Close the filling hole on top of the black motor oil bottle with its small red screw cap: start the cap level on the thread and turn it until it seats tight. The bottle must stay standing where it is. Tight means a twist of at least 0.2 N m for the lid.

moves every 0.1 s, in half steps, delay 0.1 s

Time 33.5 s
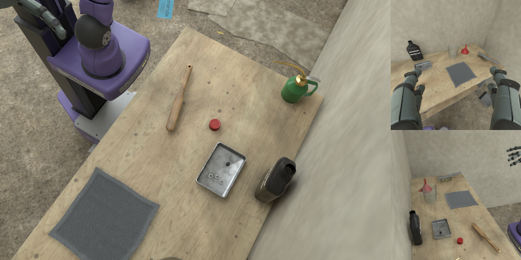C568 R417643357544549425416492446126t518426647i518574647m482574647r482426647e445632462

hold
R507508490504498499500t500506500i500494500m500494500r500506500
R520522477511494497500t500512500i500489500m500489500r500511500
R536538462518492499500i500489500m500489500r500511500
R550550451524488499500t500509499i500489499m500489499r500511499
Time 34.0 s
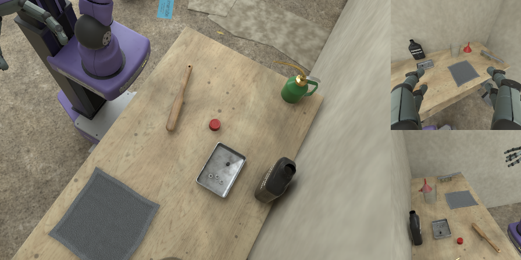C568 R420646353546553429418496443115t518435647i518566647m482566647r482434647e444631460

R563560447527486499500t500506500i500489500m500489500r500511500
R572566445528488500500t500506500i500489500m500489500r500511500
R582568452527488504500t500506500i500488500m500488500r500512500e490482453
R587568460524488507500t500506500i500489500m500489500r500511500e493486456
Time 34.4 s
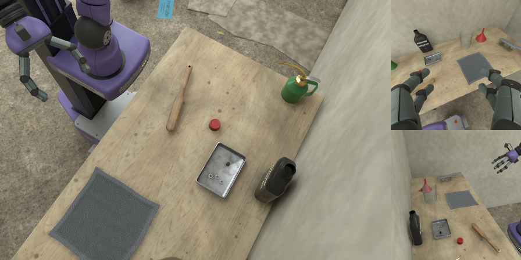C568 R435661342552566447424509436094t518443647i518553647m482553647r482447647e439627451

R591568467520488509500t500507500i500489500m500489500r500511500e492490463
R593566475517488511500t500508500i500488500m500488500r500512500
R596564481513490513500t500509500i500495500m500495500r500505500
R599562486510490513500t500509500i500495500m500495500r500505500
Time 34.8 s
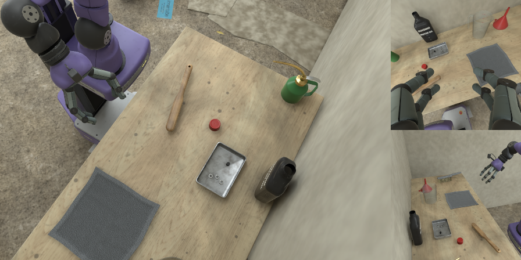C568 R456676335551578463429513431072t518452647i518540647m482540647r482460647e438624442

R600562496506490511500t500509500i500497500m500497500r500503500
R602560503503490511500t500499500i500498500m500498500r500502500
R602556512501488510500t500507499i500485497m500485497r500515497
R602556518500488508500t500503500i500499500m500499500r500501500
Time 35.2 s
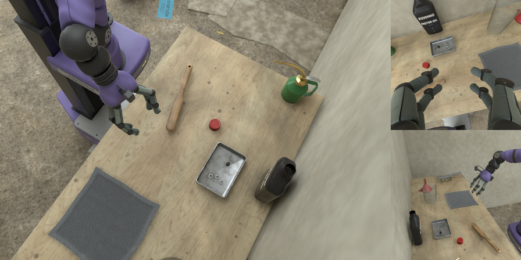C568 R478690335546584470434510426062t518459647i518537647m482537647r482463647e436623435

R602554523496488507500t500508499i500492499m500492499r500508499
R600552530493488504500t500501500i500506501m500506501r500494501
R597552539493488501500
R596552543494486500500
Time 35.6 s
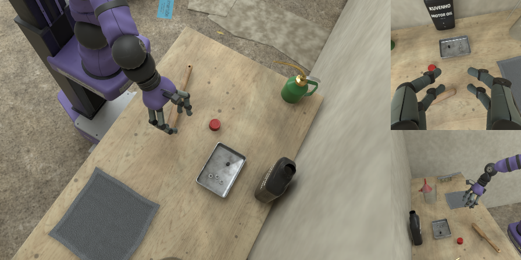C568 R501703341544585472441504420051t518465646i518531646m482531646r482469646e435622428

R590556549493486499500r500497500
R585560551493488499500
R575560550494488497500i500501500m500501500
R562558543496490493500
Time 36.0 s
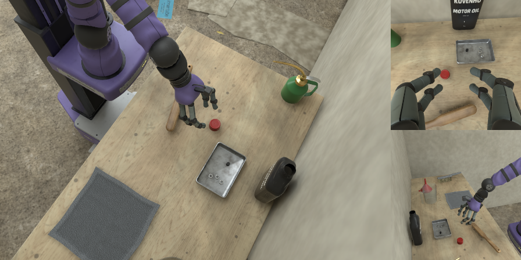C568 R521716352547584472449500414055t518464646i518535646m482535646r482464646e435622416

R542552534497492494500
R525542523
R510530510499498499500
R503514503
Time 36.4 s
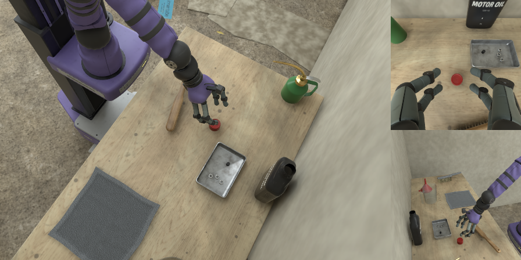C568 R530726358551582473454500411056t518464646i518536646m482536646r482464646e438623405

hold
hold
hold
R501502499
R507512493
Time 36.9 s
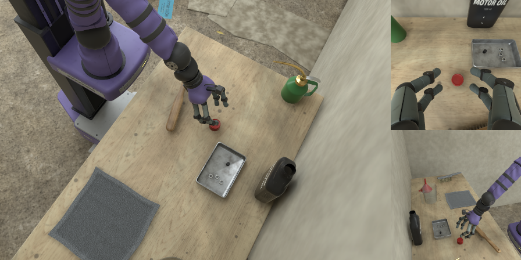C568 R530727358551581473454500411056t518464646i518536646m482536646r482464646e440624404

R516524487
R517536486
R514542489
R510544493
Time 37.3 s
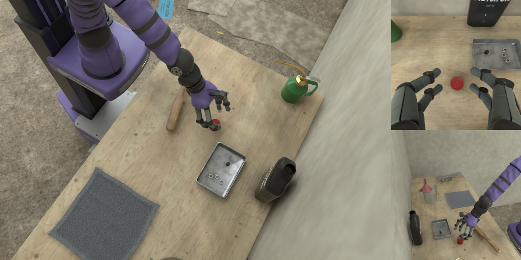C568 R532732356551582473454500411056t518464646i518536646m482536646r482464646e445625400

R507544496
R503536497
R500526497
R499514499
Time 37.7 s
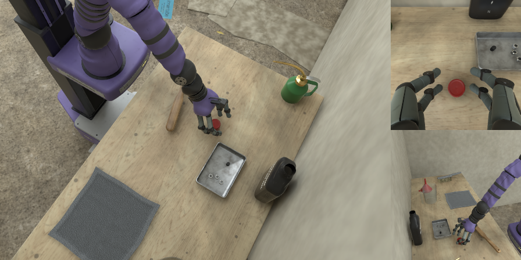C568 R534742355551582473454500411056t518464646i518536646m482536646r482464646e454628398

R500508500
R499502501501500501500
hold
hold
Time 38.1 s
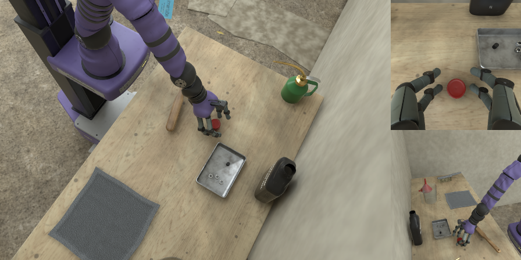C568 R534744355551582474454500411056t518464646i518536646m482536646r482464646e456629398

hold
R500500500t500507500i500494500m500490500r500510500
Rm500492502r500508502
Rm500486498r500514498
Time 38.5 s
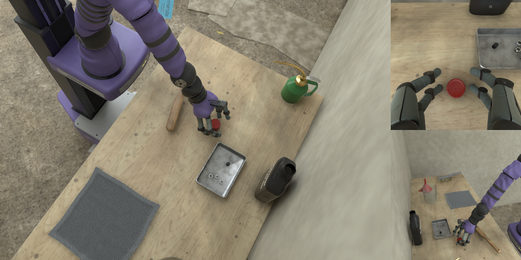C568 R534744355551582474454500411051t518467646i518534647m482532647r482468647e456629398

Rm500486498r500514498
Rm500485496r500515496
Rm500485496r500515496
Rm500484495r500516495
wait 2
R503474497
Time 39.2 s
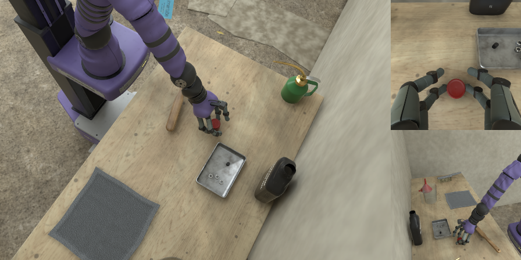C568 R534744355551582474454500411044t518471646i518530646m482525646r482475646e456629398

R504448493499502499500
R506426486
R510416485500502500500
R513408476
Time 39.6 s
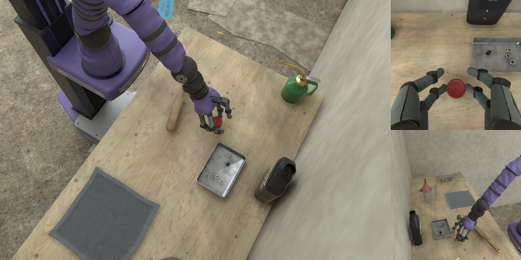C568 R535734353551581473453500412044t518471646i518530646m482525646r482475646e448627398

R519404473500502500500
R523406466500504500500e479496498
R526408461
R527414451501504499500
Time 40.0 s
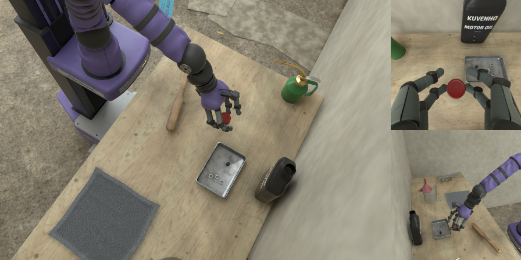C568 R539713347550582471451499413044t518471646i518530646m482525646r482475646e441625398

R533420448
R537426441500502500500
R541432434500504500500
R547442431
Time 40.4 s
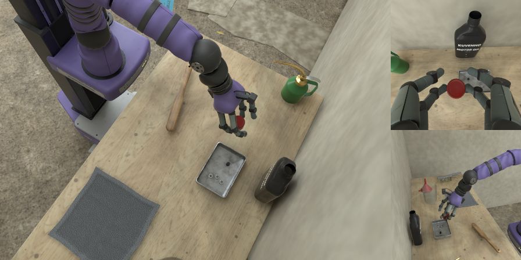C568 R546695335550582471449500414044t518471646i518530646m482525646r482475646e443627392

R551450427499502499500
R550464431
R547476439499502499500
R536486456
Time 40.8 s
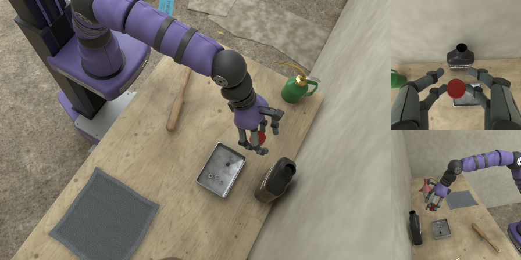C568 R556684320549582470448500415044t518471646i518530646m482525646r482475646e453635379

R523494472e526526475
R511496486e510514485
hold
R503500500
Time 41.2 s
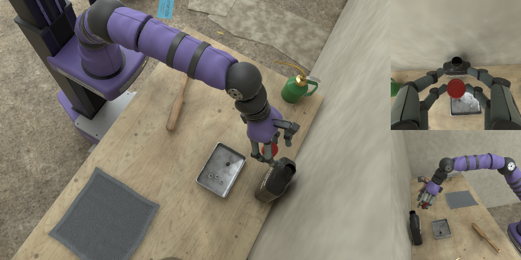C568 R562683312549582470447500415044t518471646i518530646m482525646r482475646e460642373

R500500500
hold
hold
hold
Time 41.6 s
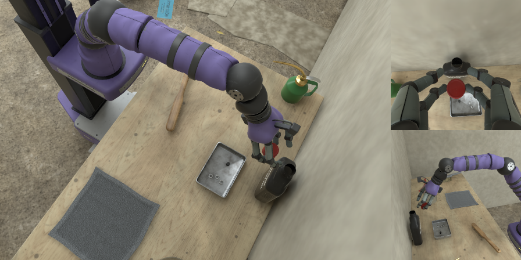C568 R562683312549581470447500415044t518471646i518530646m482525646r482475646e460642373

hold
R513500490
R528502480
R538506473
R540506475
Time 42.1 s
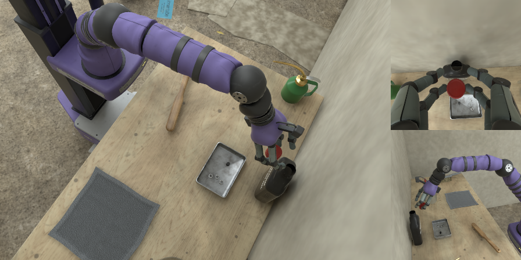C568 R565683310549581470447500415044t518471646i518530646m482525646r482475646e463645371

R538508473
R538512473
R530512479
R521510487
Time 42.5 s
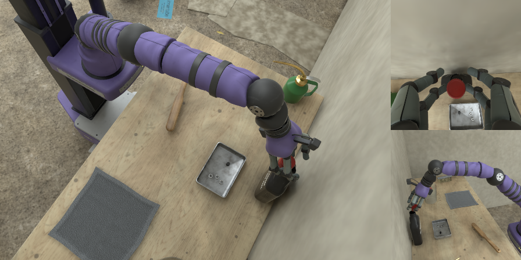C568 R574685304549582470447500415044t518471646i518530646m482525646r482475646e476656367

R510506493
R504508496
hold
hold
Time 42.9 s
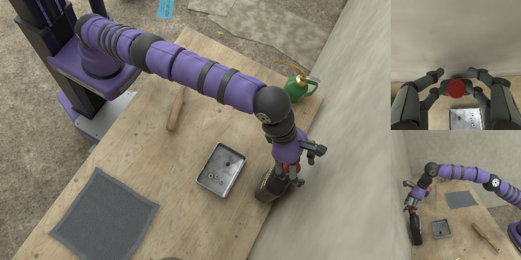C568 R577687302549581470447500415044t518471646i518530646m482525646r482475646e481661366

hold
hold
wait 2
R499502501
R499504501
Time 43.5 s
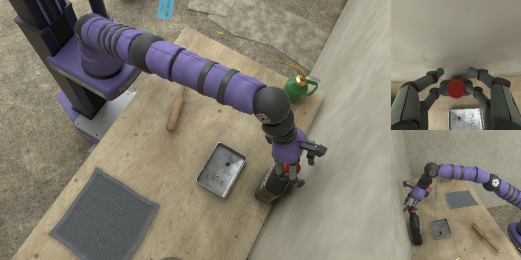C568 R577687302550581469447500415044t518471646i518530646m482525646r482475646e481661366

R500506500
R500510500
R500512500
R499510501
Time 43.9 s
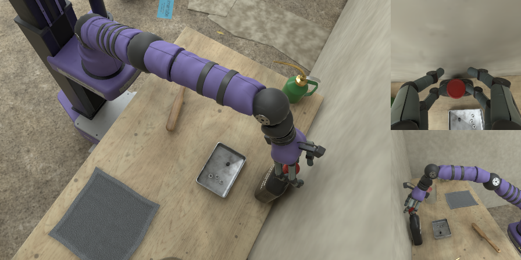C568 R577689302549581470447500415044t518471646i518530646m482525646r482475646e479660366

R500510500
R500510500
R500512500
R500510500
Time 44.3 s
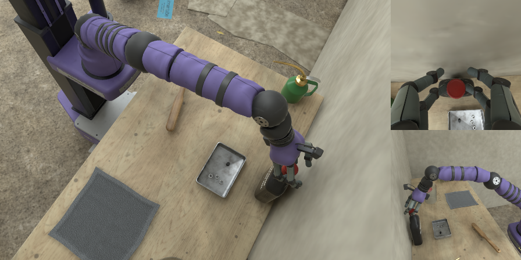C568 R577692302550581470447500415044t518471646i518530646m482525646r482475646e478659366

hold
R499502501
hold
hold
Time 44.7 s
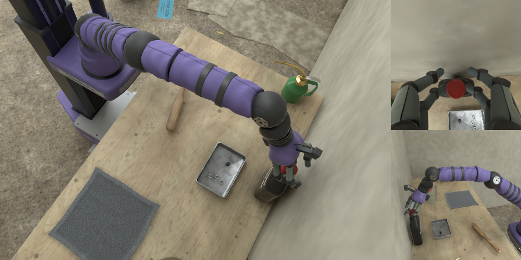C568 R577693302550581469447500415044t518471646i518530646m482525646r482475646e478659366

hold
Rm500491497r500510497
Rm500498500r500502500
Rt500499500i500501500m500501500r500499500
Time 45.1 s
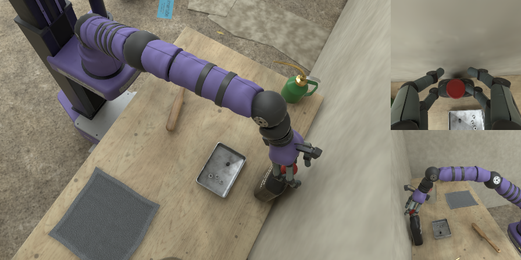C568 R577693303550581470447500415044t518471646i518530646m482524646r482474646e477659366

Rt500498500i500502500m500502500
Rt500497500i500503500m500503500r500499500
Rm500503500r500499500
Rt500499500i500501500
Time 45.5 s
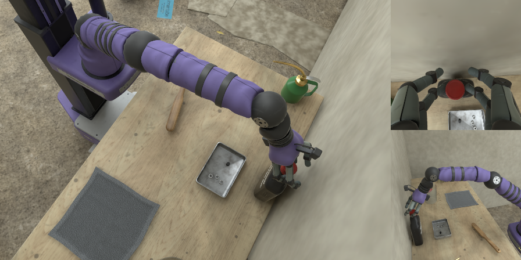C568 R577693302549581470447500415047t518469646i518532646m482527646r482472647e478659366

hold
R500492500
R500478500
R500468500
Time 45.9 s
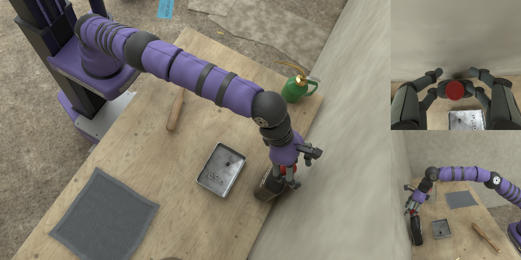C568 R577692302549581470447500415049t518468646i518532646m482528646r482471647e478659366

R500468500
R500478500m500504500r500497500
R500488500
hold
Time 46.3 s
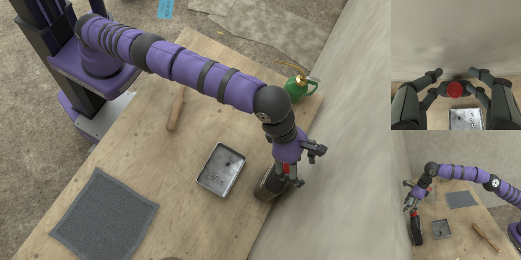C568 R577686302550581470447500415049t518468646i518532646m482530646r482470647e481661367

hold
hold
R499500501497492497500t500504500i500496500m500496500r500505500
R499498504496482496500t500509500i500490500m500490500r500510500
R496496504496474490500t500511500i500488500m500489500r500512500
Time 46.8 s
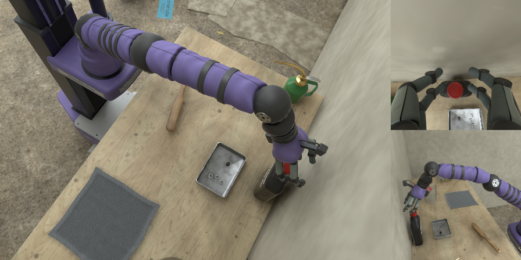C568 R577686302551581470449500414048t518469646i518532646m482532646r482469647e480660366

R497500506494466486500t500511500i500488500m500489500r500511500
R493500507496460484500t500503500i500495499m500495499r500506499e442492464
R493498507496458484500t500513496i500482494m500481494r500519493e449510457
R497500503497460483500t500503500i500497500m500497500r500502500
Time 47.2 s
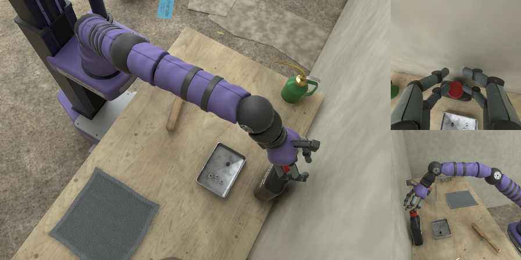C568 R576686304564575481472500404023t518481646i518520646m482520646r482481647e469657361

R496500501499464482500t500508498i500489497m500490497r500511497
R497504500500472486500t500497502i500505503m500506503r500493503
R497510500500478492500r500495502
R499520501t500496502
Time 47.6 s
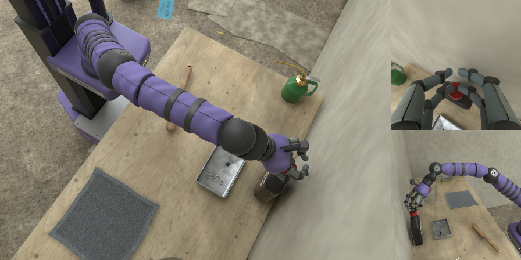C568 R576686305575566499498500400008t518487645i518511644m482511644r482490644e463662353

R499526499i500503501
R499522501
R500528500501502501500r500498501
R501528499501516501500r500497501
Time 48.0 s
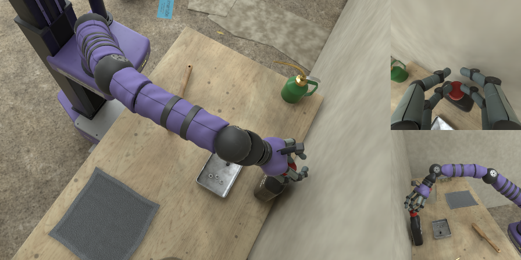C568 R576688305577564502503499400017t518483647i518516646m482517646r482485646e461663351

R501530499501534504500m500500501
R501530499503550506500r500496502
R501530499503558506500
R501532501501562504500m500501502r500496503
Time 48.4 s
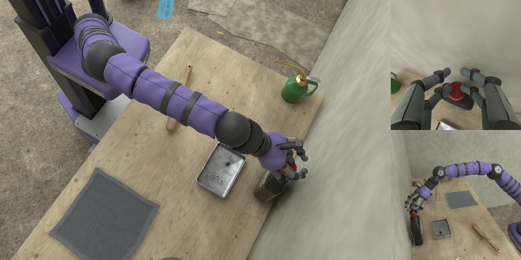C568 R576688305576563484480499402017t518483647i518516646m482517646r482485645e458654357

R500532500503562503500r500495503
R500532500506562503500
R501532499506564503500r500494503e570492580
R501532499504564504500r500493503e575510567
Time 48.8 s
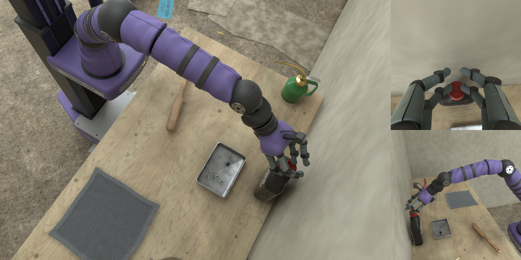C568 R576688304561563452439499421017t518483647i518516647m482516646r482485646e467642377

R503532500503562503500e577526553
R503530500503560503500
R503530500503552503500r500493503
R504530501501532501500
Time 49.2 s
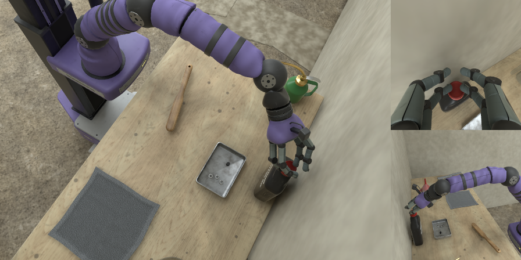C568 R575688303535563431411500455017t518483647i518516647m482515646r482485646e482646389

Rm500503502r500493503
Rr500492503
hold
R503526500m500504502r500492502
R503510500
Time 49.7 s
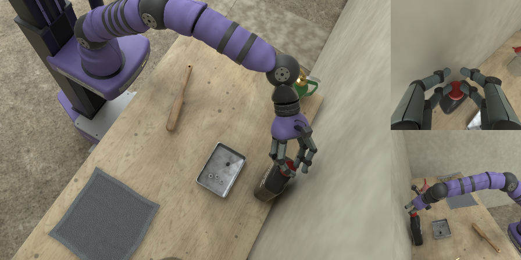C568 R574688303525563426405500468017t518483647i518516647m482515647r482484647e487649390

R504494501504498501500r500491502
R503486500503484500500m500505501
R499484499500466500500r500497501
R496488499500444500500m500499499r500505499
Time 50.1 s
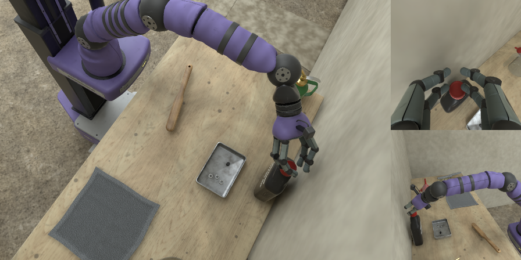C568 R575687303528564429407500463017t518483647i518516647m482518648r482477648e485649389

R500498500501426501500m500498499r500507498
R499500499501420499500
R499498499501420499500
R499496499501420499500e434550382
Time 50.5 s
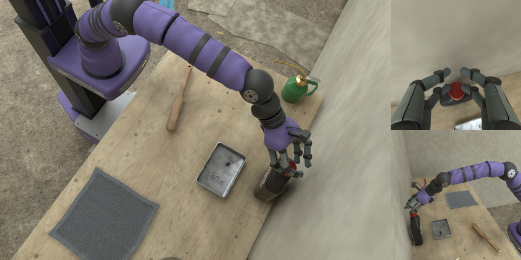C568 R576686304559565452437499422017t518483647i518516647m482518647r482482647e469643378

R500496497501418499500
R497498494500430497500
R497506497501446499500
R497516500501468499500
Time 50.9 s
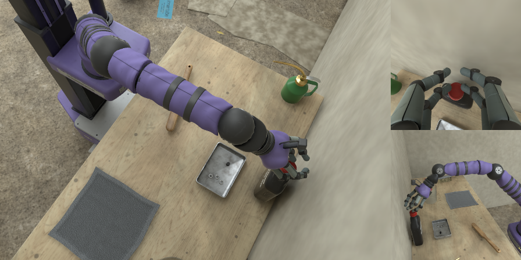C568 R576686305576565491489499401017t518483647i518516647m482517647r482483647e460656356

R499528499501488499500
R499526501
R500532500
R501534499501512504500m500499500
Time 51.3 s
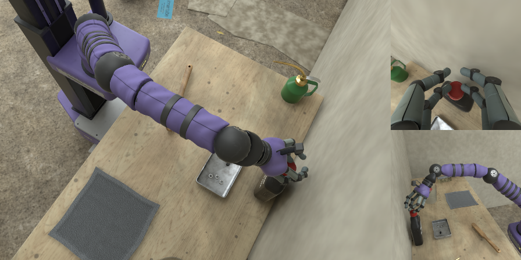C568 R576688305577563502503499400017t518483647i518516647m482518647r482483646e461662352

R501534499503530506500m500498500
R500534500503546506500
R500534500504556504500m500497500r500499501
R500536500504560504500
